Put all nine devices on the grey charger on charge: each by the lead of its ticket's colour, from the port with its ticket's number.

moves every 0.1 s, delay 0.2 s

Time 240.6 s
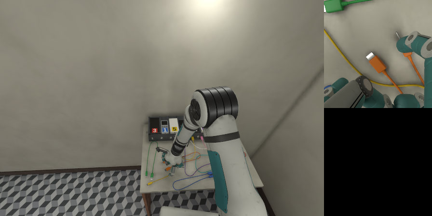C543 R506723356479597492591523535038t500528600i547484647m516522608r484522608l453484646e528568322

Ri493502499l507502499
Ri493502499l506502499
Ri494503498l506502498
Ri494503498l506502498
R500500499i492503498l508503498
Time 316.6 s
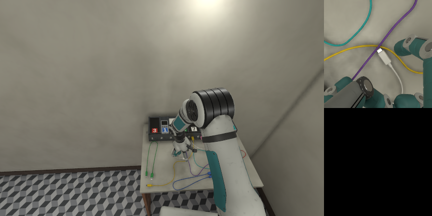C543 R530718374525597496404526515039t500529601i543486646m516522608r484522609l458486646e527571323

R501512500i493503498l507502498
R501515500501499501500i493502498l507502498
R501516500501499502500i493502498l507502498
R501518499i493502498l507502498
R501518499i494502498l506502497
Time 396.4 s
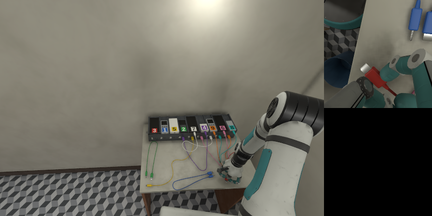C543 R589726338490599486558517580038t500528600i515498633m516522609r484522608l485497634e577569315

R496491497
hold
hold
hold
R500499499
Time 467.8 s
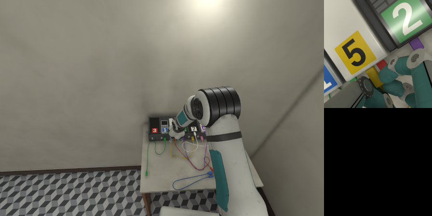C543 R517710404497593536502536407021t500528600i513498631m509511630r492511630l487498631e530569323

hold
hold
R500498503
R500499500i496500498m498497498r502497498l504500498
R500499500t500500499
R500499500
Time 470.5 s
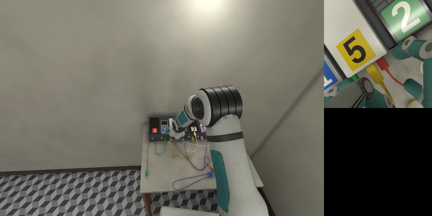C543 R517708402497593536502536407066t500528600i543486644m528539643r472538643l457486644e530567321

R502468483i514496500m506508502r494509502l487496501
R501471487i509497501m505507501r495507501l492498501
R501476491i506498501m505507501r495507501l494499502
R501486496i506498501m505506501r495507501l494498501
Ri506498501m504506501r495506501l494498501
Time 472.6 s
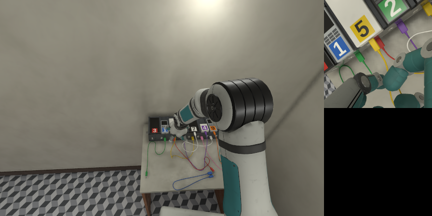C543 R517690393497593536502536407029t500514635i520494612m516522608r484522608l480494612e532553307

Rt500506481i505498507l494498507
Rt500504481i504498507l496498507
Ri504499506l496499506
Ri504499506l496499506
Ri504499506l496499506
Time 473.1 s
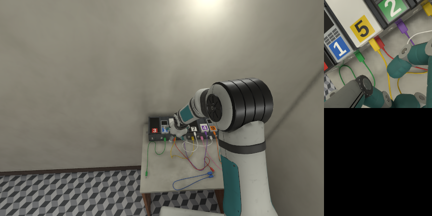C543 R517690393497593536502536407038t500528604i529490623m516522608r484522608l470490624e532553307

Ri504499506l496499506
Ri504498506l496498506
Ri505498505l496498505
R500499498500501500500i505498505l495498505
R495499493498507503500i505498505l495498505
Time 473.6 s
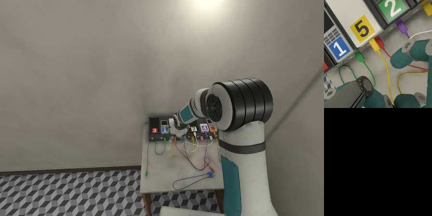C543 R517690393497593536502536407039t500528600i536488632m516522608r484522608l464488633e532553307

R489500487496515506500i505498505l494498505
R481506481494526510500i505498505l494498504
R476513476491535512500i506498504l494498504
R476516476490540512500i506498504l494498504
R479514479490541511500i507498504l494498504
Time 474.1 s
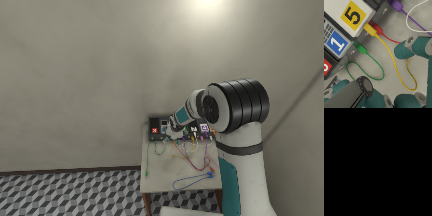C543 R509693386497596528463525411039t500528600i545485641m516522608r484522608l455485641e529553307

R481512481491541509500i506498503l494498503
R482512481491542508500i507498503l494498503
R482512482491542507500i506498502l494498502
R483511482491542506500i504499502
R483511483491543505500l498500501
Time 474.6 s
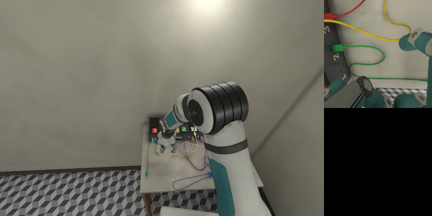C543 R499700376497599515410504456039t500528600i553482645m516522608r484522608l446482645e523556309

R483511483492543504500
R484512483492542502500
R483511483491542501500
R483511483491543500500
R482512482491543498500
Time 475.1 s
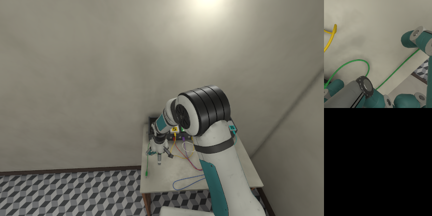C543 R488708366497600500410498543039t500528600i556482647m516522608r484522608l443482647e516562312

R481513481491542497500
R480515479491542496500
R478517477491542494500
R477518477492540493500
R482519482493532494500
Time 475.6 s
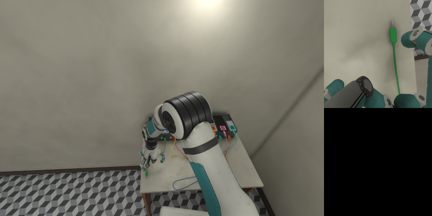C543 R477717355498599484469514594039t500528600i556482647m516522608r484522608l443482647e507570315

R490517489495521495500
R496510495498511498500
hold
hold
hold
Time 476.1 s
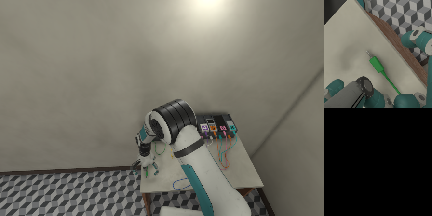C543 R471724349499597477505523597039t500528600i556482647m516522608r484522608l443482647e502577317

R501499499
hold
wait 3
Ri494502500l506502500
Ri497501501l503501501
Ri495502501l504501501
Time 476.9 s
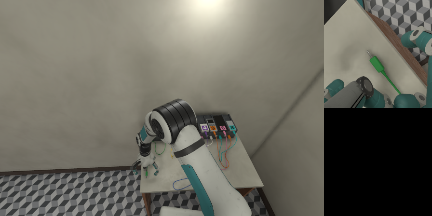C543 R471724349499597478505522597039t500528600i556482647m516522608r484522608l443482647e502577317

Ri493502499l507502499
Ri493502499l507502499
Ri493502499l507502499
Rt500500502i493502499l507502499
Ri493503499l507502499
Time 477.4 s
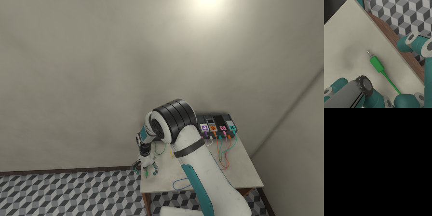C543 R471724349499597478505522597039t500528600i547484646m516522608r484522608l452485646e502577317

Rt500500499i493503499l507502499
Ri493502498l507502498
Ri493502498l507502498
Ri493502498l507502498
R501500499i492503497l508503497
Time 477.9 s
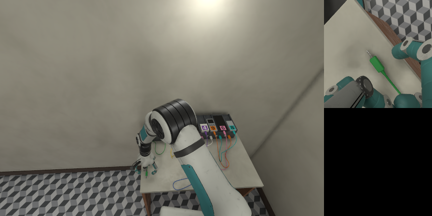C543 R471724349499597478505522597039t500528600i538488645m516522608r484522608l462487645e502577317

R501508499i492503497l508503497
R501515499500499500500i492503497l508503497
R501514499i492502497l508503497
R501509498500499500500i492502496l508502496
R501507498i492502496l508502496
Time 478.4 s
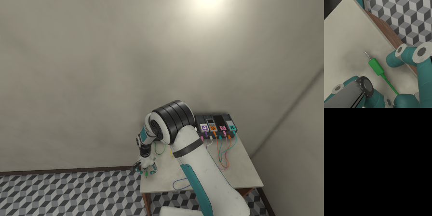C543 R471728349499597477504523597039t500528600i527492641m516522608r484522608l473491641e501581319

R501507499i493503496l508502496
R501505499i493503496l507503496
R501503499i493503495l507503495
R501502499500499500500i493503495l507503495
Ri493503495l506503495
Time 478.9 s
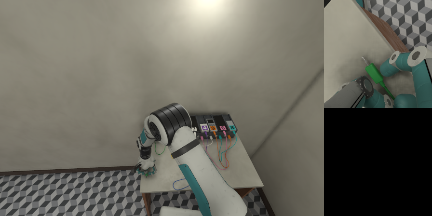C543 R471732349499597477503523597039t500528600i516495635m516522608r484522608l484494635e500583320

Ri494502495l506503495
Ri493502495l506502495
Ri494501495
R501497499
R501495499
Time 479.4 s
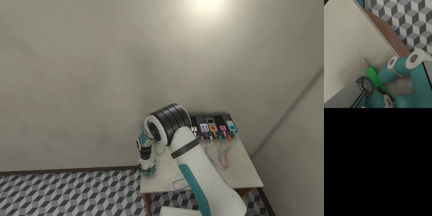C543 R471733349499597477503523597039t500528600i512498632m516522608r484522608l487498632e500583320

R500493499i494500496
R500491499
R501490499l507500496
R501489499
R501491499
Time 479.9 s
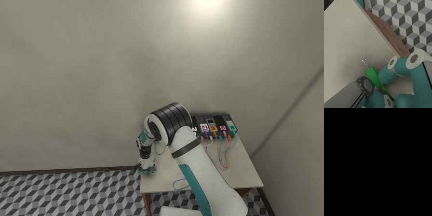C543 R471730349499597477503523597039t500528600i512498631m516522608r484522608l487498632e501581319

R501495499
hold
hold
hold
Rm495493503r505493503
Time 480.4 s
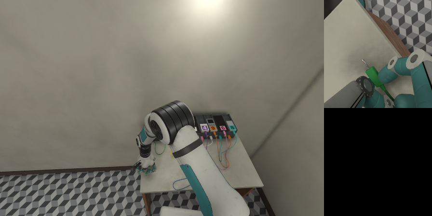C543 R471727349499597477503523597039t500528600i512498632m516522608r484522608l487498632e501579318

hold
Rm503504508r497504508
Rm507509509r493509509
Rm507510509r492510510
Rm505507508r495507508
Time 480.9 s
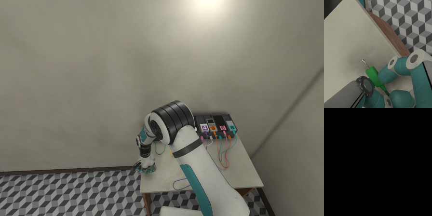C543 R471727349499597477503523597034t500528600i512498632m514519613r486519613l487498632e501579318

Rm503504507r497505507
Rm503504506r497504506
Rm502504506r497504506
hold
hold
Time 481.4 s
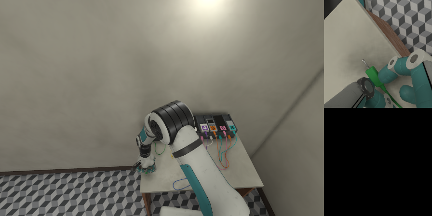C543 R471727349499597477503523597051t500528600i512498632m522529625r478530626l487498632e501579318

R501497499m502502503r499502503
R501495499
Rm502502503r499502503
Rm502502503r499502503
Rr498502503
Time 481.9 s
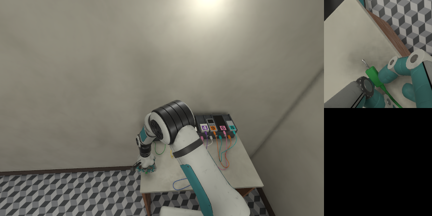C543 R471726349499597477503523597057t500528600i512498632m524533630r476533631l487498632e502579318

Rt500500499m501502503
Rm497497502r502496502
Rm497497502r503497502
Rt500500501m498496502r503497502
Rm498496502r503497502
Rm498496502r503496501
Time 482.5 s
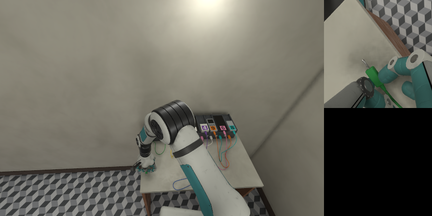C543 R471726349499597477503523597056t500528599i512498632m523533635r476533635l487498632e502578318

Rm497496501r503495501
Rm496495500r503495500
Rt500500499m496495499r504494499
Rm496494499r504494499
hold
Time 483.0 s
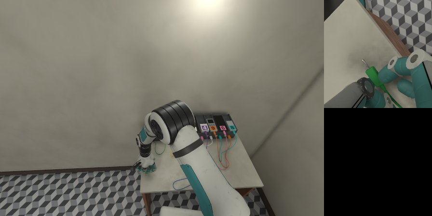C543 R471726349499597477503523597047t500528600i512498632m520527637r480527637l487498632e502578318

hold
Rt500500501m497496501r503496501
hold
Rm495494497r504494497
Rm495493496r505493496
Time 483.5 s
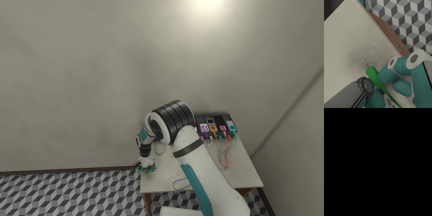C543 R471726349499597477503523597036t500528600i512498632m515520637r485520637l487498632e502578318

Rm495493495r505493495
Rt500500499m496494497r504494497
Rm496495497r504494497
Rm496495497r504495497
hold
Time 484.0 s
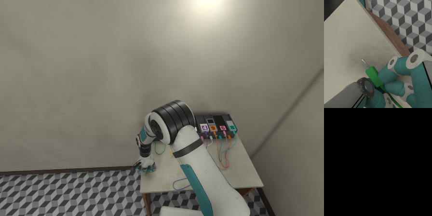C543 R471726349499597477503523597023t500528599i512497632m509512632r490512632l487497632e502578318

hold
Rt500500501
hold
hold
R508496495500497500500
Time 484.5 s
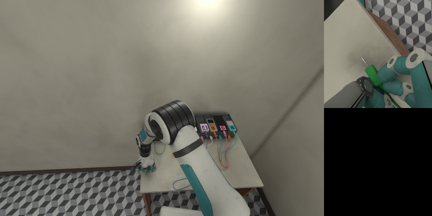C543 R471726349499597477503523597021t500528600i512496632m509511632r491511632l487496632e502578318

R517492490500492500500t500500499
R529487482500483500500
R541483476500474500500
R548481476500467501500
R550480479500462502500
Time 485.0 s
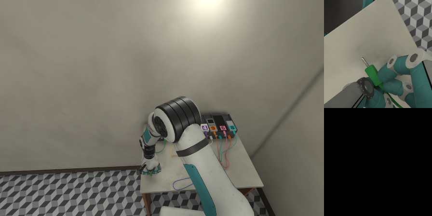C543 R483721342505597478478523595021t500528599i512496632m509511632r491511632l487496632e506570314

R550480488501460502500
R551481499502459503500
R551482507502459503500
R550483512503459502500
R548484516503459502500
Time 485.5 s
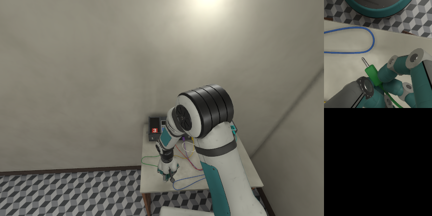C543 R508712338512598486423518561021t500528599i512496632m509511632r491511632l487496632e517559309

R546484518503459501500
R545485521504459499500
R543486525504459498500
R536490531504459496500
R526495537504459495500
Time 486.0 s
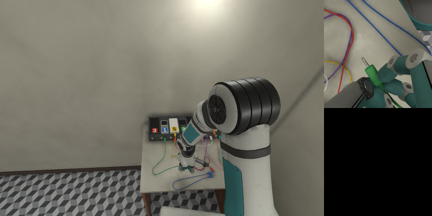C543 R535703350514599504403515482021t500528599i512496632m509511632r491511632l487496632e535550303

R513500542504459495500
R502504544504459494500
R494508544504459493500
R489509545503460493500
R487510548504461492500
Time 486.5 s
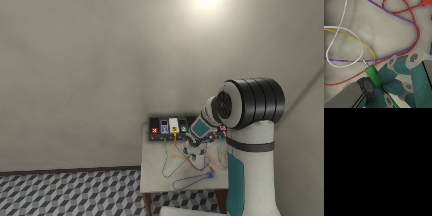C543 R542704370514597520439524425021t500528599i512496632m509511632r491511632l487496632e538553308

R487511550505463492500
R489509541505472494500
R492506529504483497500
R496502516502492498500
R499500505501497499500
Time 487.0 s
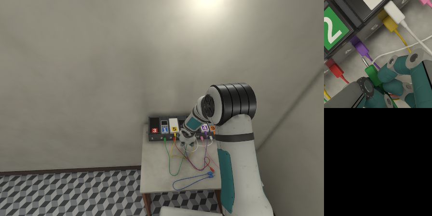C543 R535710395509593535501535406021t500528599i512496632m509511632r491511632l487496632e536565320

hold
hold
R501498503501500501500t500500501
R501498506501499501500
R501499506
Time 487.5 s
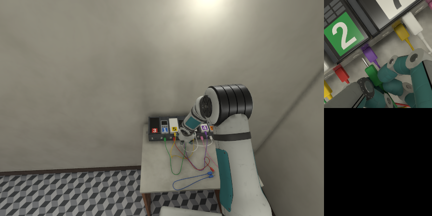C543 R534710397509593536504535407021t500528599i512496632m509511632r491511632l487496632e535566321

R501499505
R500499504
R500499503
R501498504
R501498505
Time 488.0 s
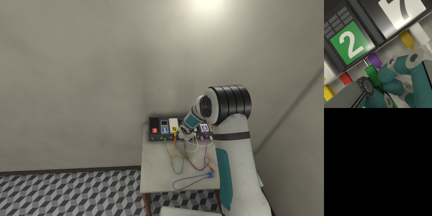C543 R534710401508593536505536407021t500528600i512497632m509511632r491511632l487497632e536567322

R501498505
R501498504
R501497505
R500497506
R500497507
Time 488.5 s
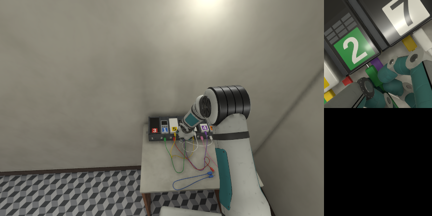C543 R534710403508593536505536407022t500528600i512497632m509511632r491511632l487497632e536568323

R500498507
R501498507
R500497508
R500497508r503495497
hold
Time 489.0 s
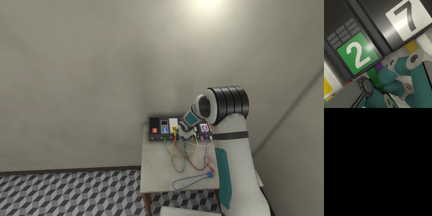C543 R534710405508593535504535407024t500528600i512498632m509513632r491514632l487499632e536569324

Rm497494496
Ri495499497r503493496
Rm497493496l506499496
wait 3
R501498503i497499498m498496498r502496498l504499498
R501498500
R501498499
Rt500499500i496500498l504500497
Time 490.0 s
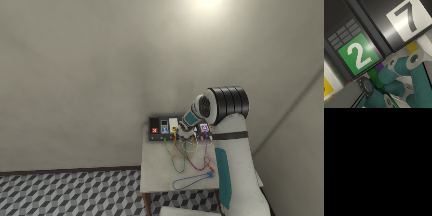C543 R534710405508593536505536407024t500528600i512498632m509513632r491514633l487498632e536568324

Rl504501497
Rm498497498r502497498
Rt500500499i502499500m501502500r499502500l498499500
Rt500500498
hold
Rt500501500i504499503m503503503r497503503l496498503
Ri504498503m504503503r496503503l496498503
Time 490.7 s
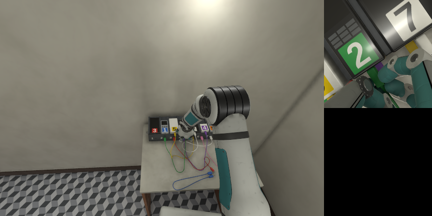C543 R534710405508593536504536407026t500527599i513497632m510514633r490515633l486497632e536568323

Rt500500502i504498503r495502503l496498503
Rt500500501i504498503m503504503r497503502l496497503
Rt500499500i504498503m502504502r497504502l496497503
Ri505499503m502504502r498505502l496496503
Ri505499502m503504502r498505502l496495503
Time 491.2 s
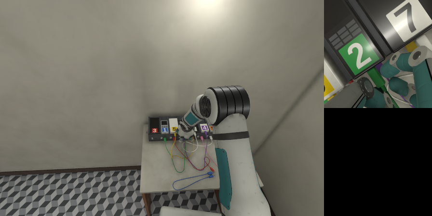C543 R534710404508593536505536407034t500528600i518494636m514519636r485519636l482495635e536568323

Rt500500499i505499502m503504502r498504502
R500499500i505498502m503504502r497504502l496495502
Ri505498502m503504502r497504502l496496502
R500499500t500501501i520493506m512517505r487517505l481491507
R500495496i520493506m512517505r487517505
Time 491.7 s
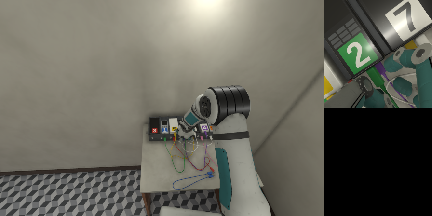C543 R534710404508593536505536407043t500527599i525492639m518524639r482525639l480494637e536568323

R501490492i521493505m513518504r487518504l481490507
R501483489i521493502m513518502r487518501l480490504
R501477484i522493501m513518500r487519500l479492503
R501470483i522493499m512516499r489516499l478494501
R502467483i516495499m508510500r493509501l477495499
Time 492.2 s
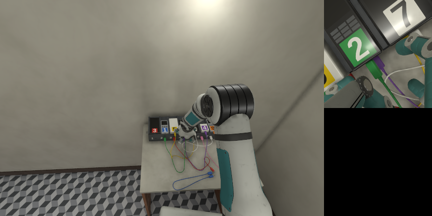C543 R534706401508593536505536407077t500528600i549484646m532545645r467545645l459485645e536564320

R502471487i511496500m504506501r496505501l482496499
R501477491i506498501m502503502r498503502l488497500
R500487495i505498501m502503502r497503502l493498501
R501495498i505498501m503504501r497504501l494499501
Ri505498501m503505501r496505500l494498501
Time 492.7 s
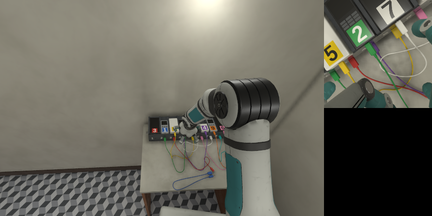C543 R534691395508593537504536407104t500528600i573476646m545561645r455562646l430477646e537553308

R501499499i504499500m503504500l494498500
Rt500497515i485505499m491488499r509488499l514504499
Rt500481540i456514481m473463481r527463481l543514481
Rt500475542i450516464m469458464r531457465l550516464
Rr522470466
